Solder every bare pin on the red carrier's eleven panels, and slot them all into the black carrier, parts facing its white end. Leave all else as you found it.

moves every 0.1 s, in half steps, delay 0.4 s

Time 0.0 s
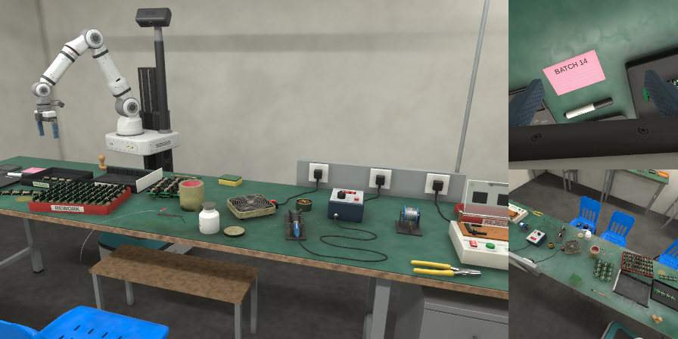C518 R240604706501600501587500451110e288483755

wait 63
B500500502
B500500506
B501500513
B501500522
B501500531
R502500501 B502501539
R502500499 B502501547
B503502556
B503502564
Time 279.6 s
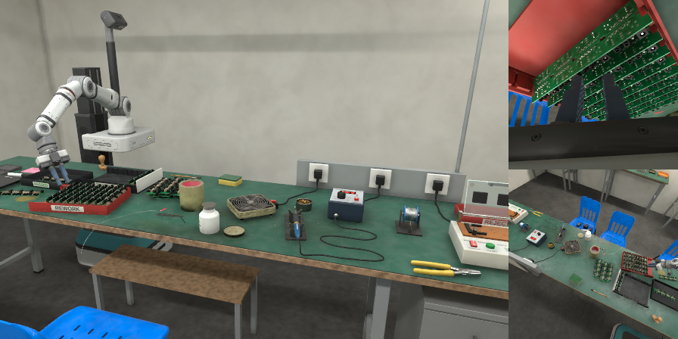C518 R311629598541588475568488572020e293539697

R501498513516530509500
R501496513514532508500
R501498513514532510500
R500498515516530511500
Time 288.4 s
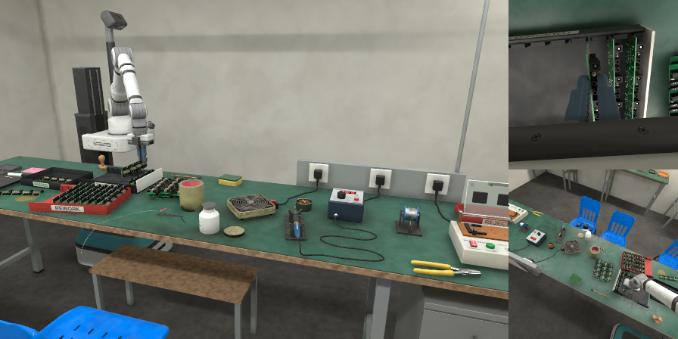C518 R371624662500600500595500470008e336506726

hold
hold
hold
hold
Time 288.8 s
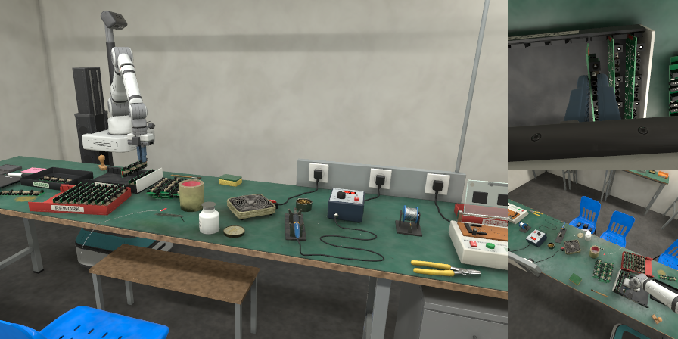C518 R371624662500600500595500470008e336506726

R500520500
R501540498
R501542498
R500530500
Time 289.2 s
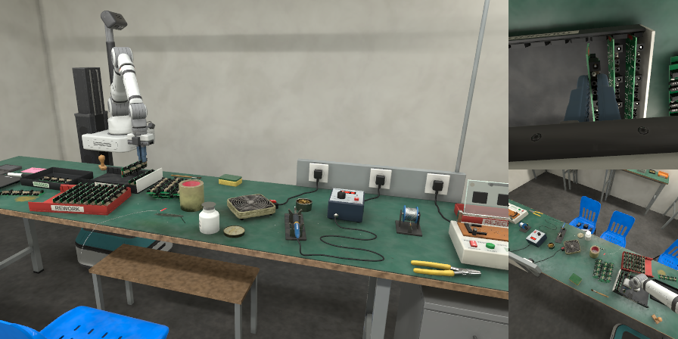C518 R371624662500600500595500470008e336506726

R499524502
R500524500
R500524500
R500520500
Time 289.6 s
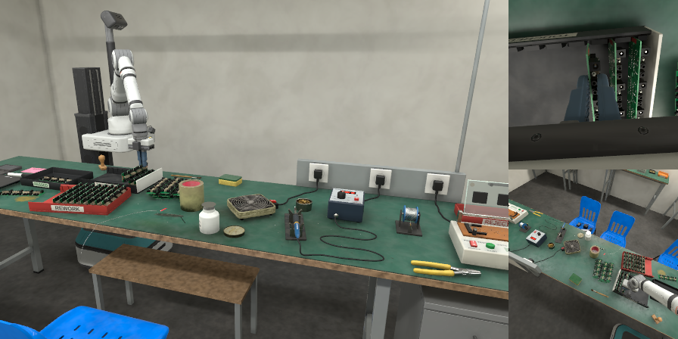C518 R371630662500600500595500470008e337510723

R500514500
hold
hold
hold
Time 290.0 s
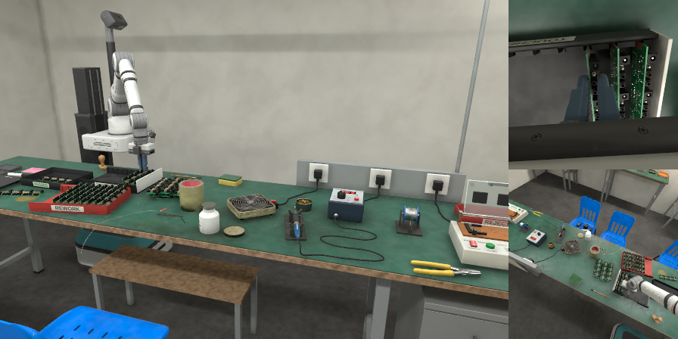C518 R371635662500600500595500470008e338512721

hold
hold
R500500500500500500510
R500500500500500500509
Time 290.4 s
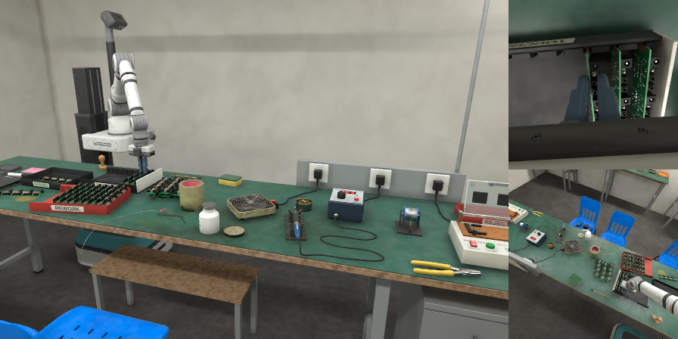C518 R371637662500600500596500470008e339513720

hold
hold
hold
R500478500
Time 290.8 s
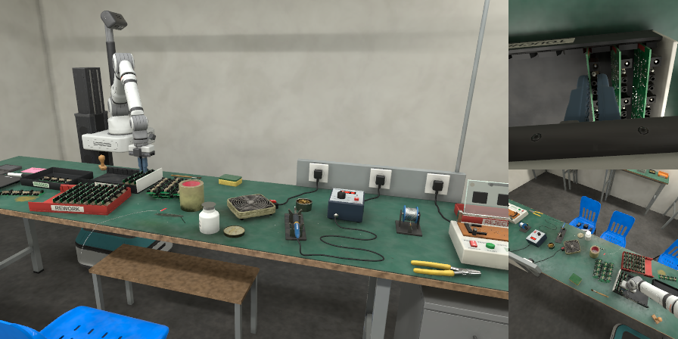C518 R371637662500600500595500470008e339513720

R500450500
R495426495498496499500
R487416486494488498503
R478430473491480495500
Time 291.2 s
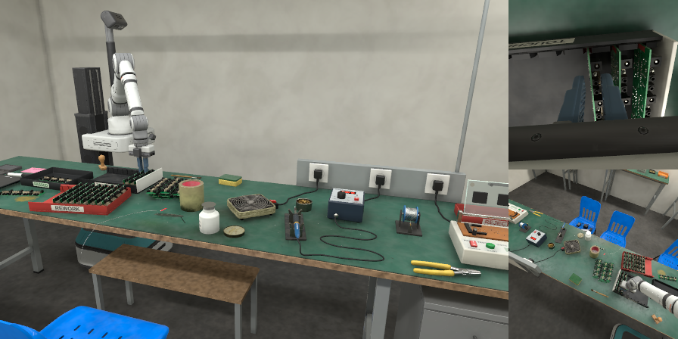C518 R371637662500600500595500470017e339513720

R473458463487474494500
R468482458486470492500
R468492458486468492500
R466494457485468494500
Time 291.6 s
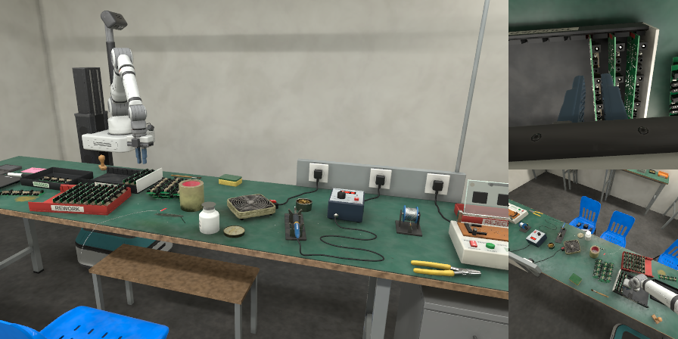C518 R370623660501600498597499474017e335506726

R469496456483468493500
R469496456484468491500
R468494458484468491500
R468494458483468493500
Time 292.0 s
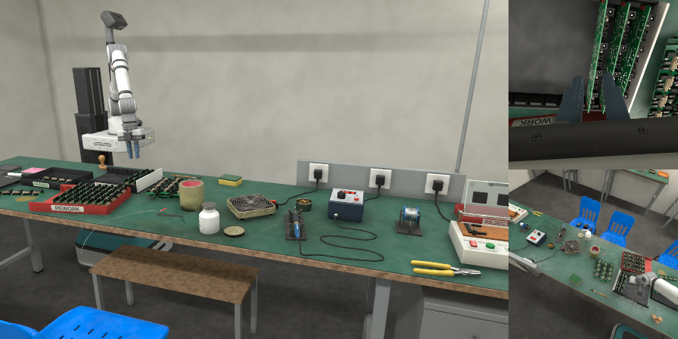C518 R364617652508599489600491496020e329503726

R467496460485468494500
R467496460485468494500
R468494458484468491500
R470492459484468491500
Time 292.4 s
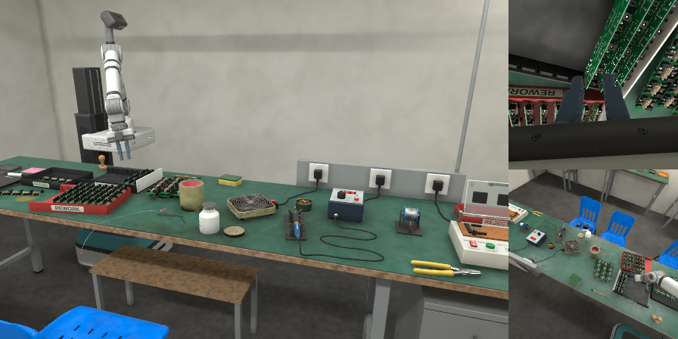C518 R357616643518597481597486521020e323503724

R469494460485468494500
R469496460485468494500
R469494460484468491500
R469494460484468491500
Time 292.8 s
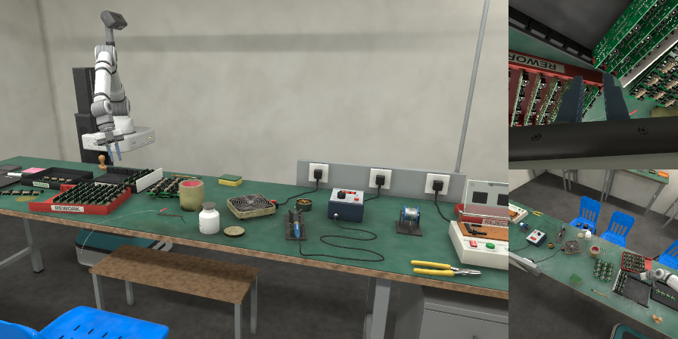C518 R351615634529593476588484545020e317505720

R467496460484468491500
R467500460485468494500
R466504457485468494500
R465508455486468492500
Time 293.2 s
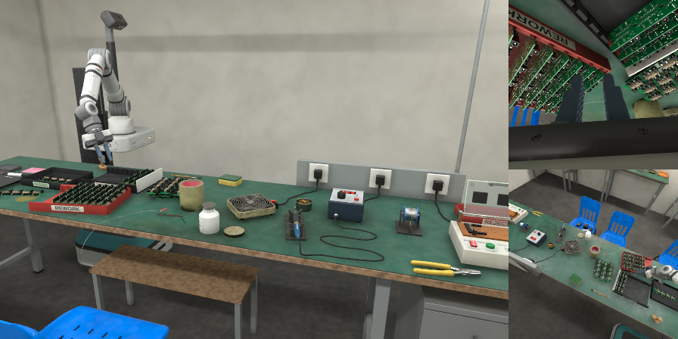C518 R344614625540588474574486566020e311509716

R459516451484468491500
R456524448484468491500
R453534445486468492500
R450544441486470492500
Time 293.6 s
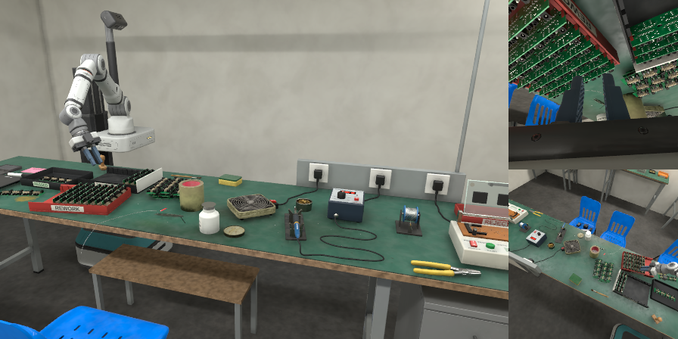C518 R337614616551582475556490583020e304516709

R449550438486472492500
R456546448487476494500
R467534462489482495500
R477522471491488495500
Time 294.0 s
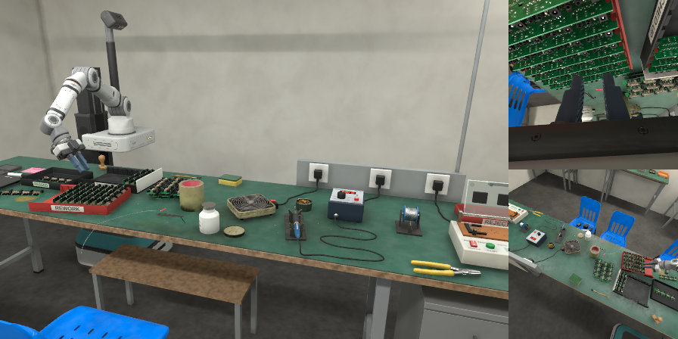C518 R328619605562576480533497594020e296532700

R486514484495494496500
hold
R502496499500500500500
hold
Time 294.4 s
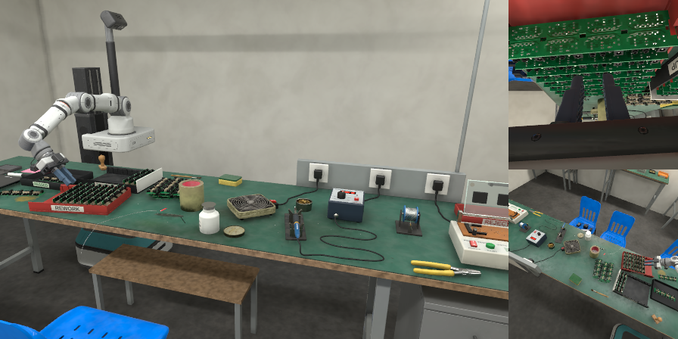C518 R319628594568572486516504599020e289562692

hold
hold
hold
hold
